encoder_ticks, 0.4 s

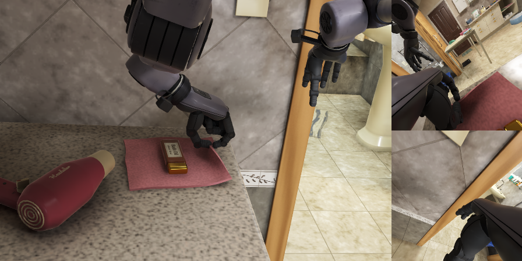R joints 38 -20 33 148 39 -153, 620 57 106, 0 0 -100, 100 0 0, 96, tips 15 -12 123, 26 105 124, 5 106 125, -16 106 122, -40 102 103. L joints 12 15 63 65 -71 -93, 441 256 23, 6 -18 -98, -32 93 -19, 0, tips 15 -36 107, 21 -51 109, 5 -45 63, -12 -43 56, -28 -40 51. Torso joints 705. Camera -462 206 506, 89 9 -44, 14 -99 8
2484,1824,2425,3729,2494,302,96,15,-12,123,26,105,124,5,106,125,-16,106,122,-40,102,103,2181,2216,2762,2786,1240,990,0,15,-36,107,21,-51,109,5,-45,63,-12,-43,56,-28,-40,51,705

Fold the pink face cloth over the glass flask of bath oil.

2485,1823,2424,3728,2494,303,96,15,-12,123,26,105,124,5,106,125,-16,106,122,-40,102,103,2168,2250,2778,2869,1225,973,0,16,-41,106,21,-46,107,5,-45,64,-12,-42,56,-27,-40,51,705
